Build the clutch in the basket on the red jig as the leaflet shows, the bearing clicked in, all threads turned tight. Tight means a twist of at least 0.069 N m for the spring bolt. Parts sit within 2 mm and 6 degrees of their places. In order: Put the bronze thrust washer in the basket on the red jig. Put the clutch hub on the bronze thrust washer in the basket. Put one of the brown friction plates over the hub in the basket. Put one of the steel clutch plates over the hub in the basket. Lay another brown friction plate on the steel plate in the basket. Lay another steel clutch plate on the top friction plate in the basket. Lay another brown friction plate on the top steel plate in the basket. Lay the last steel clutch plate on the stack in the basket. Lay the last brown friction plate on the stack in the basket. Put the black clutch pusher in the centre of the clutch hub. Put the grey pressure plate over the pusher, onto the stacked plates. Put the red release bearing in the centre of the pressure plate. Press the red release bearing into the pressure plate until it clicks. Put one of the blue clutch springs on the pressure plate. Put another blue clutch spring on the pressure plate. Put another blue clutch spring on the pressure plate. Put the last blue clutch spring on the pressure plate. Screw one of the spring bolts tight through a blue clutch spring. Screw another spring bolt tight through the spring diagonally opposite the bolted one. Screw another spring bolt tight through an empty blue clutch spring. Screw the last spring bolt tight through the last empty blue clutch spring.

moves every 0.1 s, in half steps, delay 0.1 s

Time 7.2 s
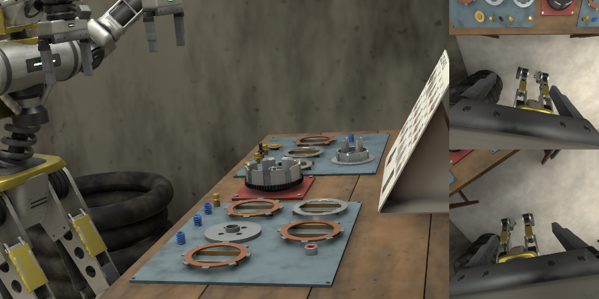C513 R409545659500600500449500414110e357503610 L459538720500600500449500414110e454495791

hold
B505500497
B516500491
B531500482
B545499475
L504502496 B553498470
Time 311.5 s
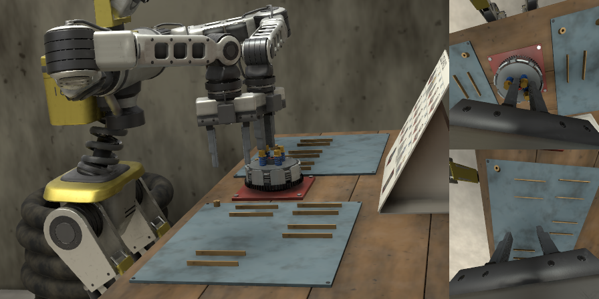C513 R492587598500600500600500500050e432523559 L512596666500600500551500586021e526532736

L500500500500386500500
L500500500500386500500
L500500500500386500500e499486499
L500500500500402500500
L500500500500448500500
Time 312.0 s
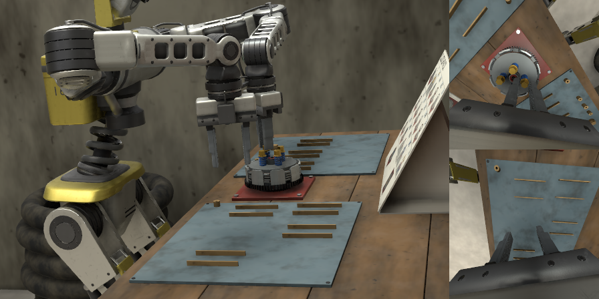C513 R492587598500600500600500500050e432523559 L512596666500600500451500587021e526529736

L500500500500486500494
hold
hold
L500500500500500500495
hold
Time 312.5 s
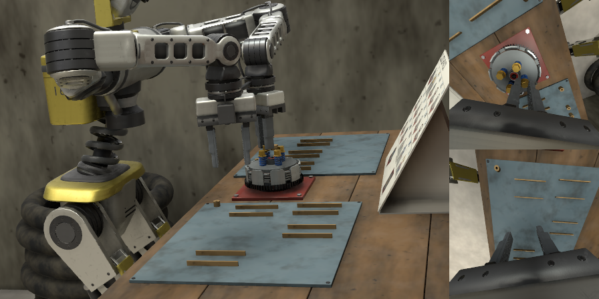C513 R492587598500600500600500500050e432523559 L512596666500600500446500584012e526529736

L501500499500500500496
hold
L501500499500500500496
L501500499500518500500
L501500499500562500500
L500500500500600500500
L500500500500614500500
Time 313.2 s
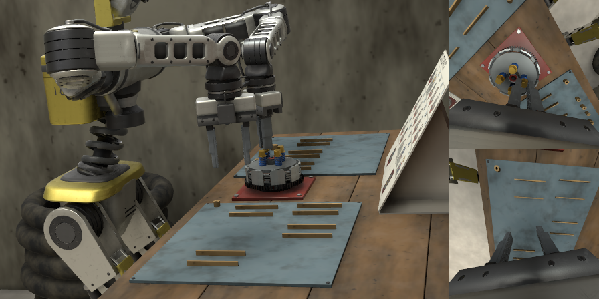C513 R492587598500600500600500500050e432523559 L512596666500600500485500599012e526530736

L500500500500614500500
L500500500500614500500
L500500500500614500500
L500500500500614500500
L500500500500614500500e500498500
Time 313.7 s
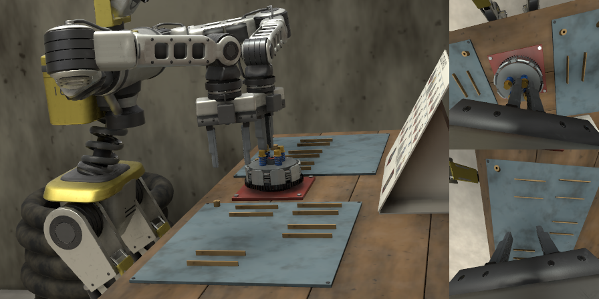C513 R492587598500600500600500500050e432523559 L512596666500600500581500559012e526533736

L500500500500614500500
L501500501500614500500
L501500501500616500500
L501500501499616499500
L503500500499614499500
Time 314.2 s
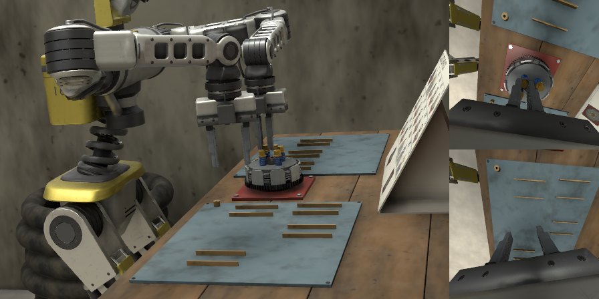C513 R492587597500600500600500500050e432523559 L512596666500600500589500455012e526534736

L503500500500614500500
L503500500500614500500
L503500500499614499500e500496503
L503500500499614499500
L503500500501614499500
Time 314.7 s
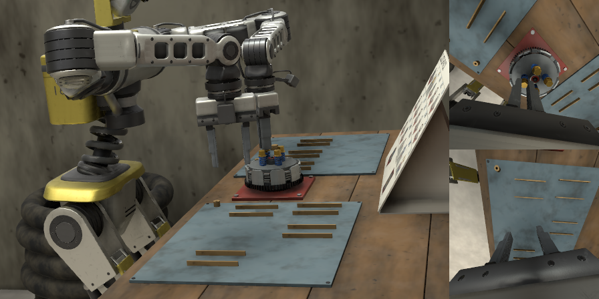C513 R492587598500600500600500500050e432523559 L512596666499600500501500400012e526534736

L503500500501614499500
L503500500499614499500
L501500499499614499500
L503500497500614500500
L503500497500614500500
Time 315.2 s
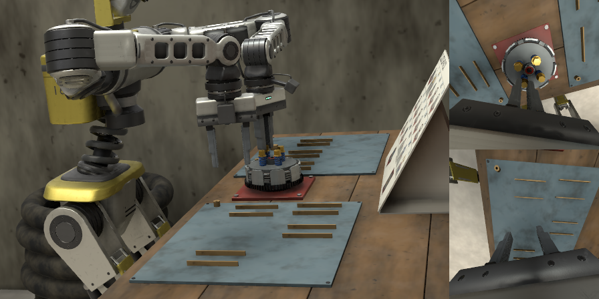C513 R492587598500600500600500500050e432523559 L512596666500600500412500452012e526535736

L501500499499596499500
L501500499499552499500
hold
hold
L501500499500500500510
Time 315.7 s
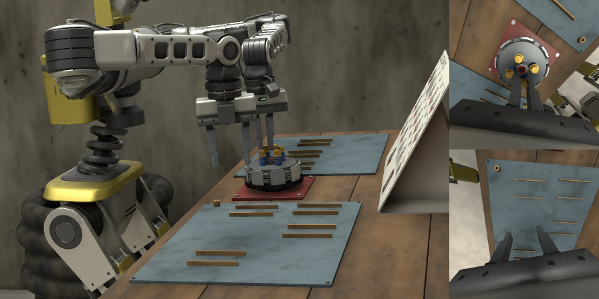C513 R492587598500600500600500500050e432523559 L512596666500600500400500495012e527536736

L501500499500500500509
L501500499500496500500
L500500500500460500500
L499500499500414500500e500494500
L499500499500392500500
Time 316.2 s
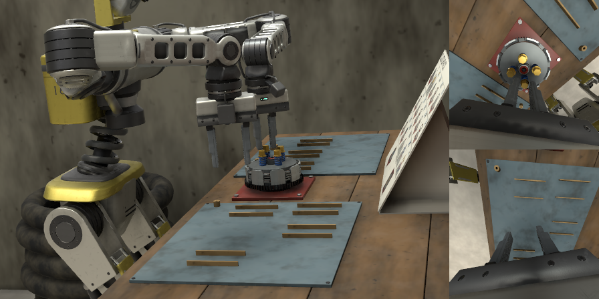C513 R492587598500600500600500500050e432523559 L512596666500600500407500464021e526535736

L500500500500386500500
L500500500500386500500
L500500500500386500500e500492503
L500500500500386500500
L500500500500386500500
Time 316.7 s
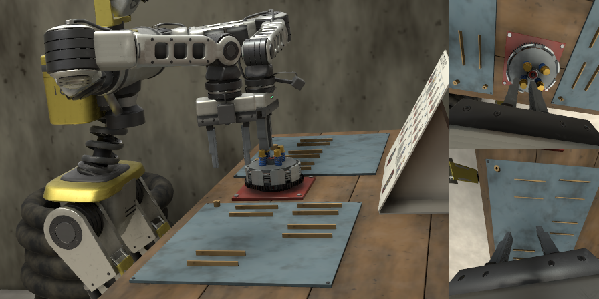C513 R492587598500600500600500500050e432523559 L512596666500600500488500401021e526534736

L500500500500386500500
L500500500500386500500
L499500501500386500500
L499500501500384500500e500492503
L500500500500384500500
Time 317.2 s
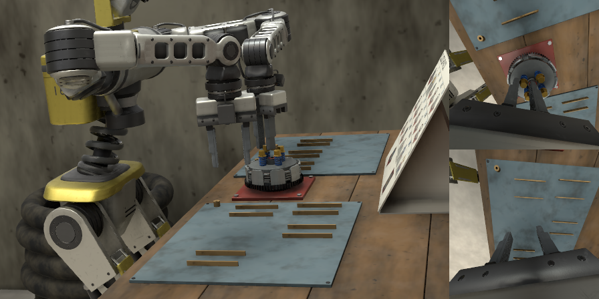C513 R492587598500600500600500500050e432523559 L512596666500600500583500444021e526534736

L501500499500386500500
L500500500500386500500
L500500500500386500500
L500500500500386500500e499490499
L500500500500386500500
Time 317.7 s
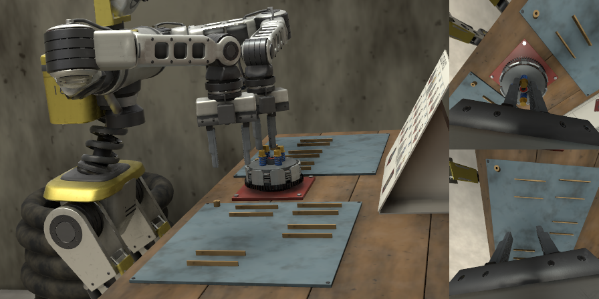C513 R492587598500600500600500500050e432523559 L512596666500600500588500548021e526532736

L500498500500386500500
L500498500500386500500
L500500500500386500500
L500502500500386500500
L500500500500386500500
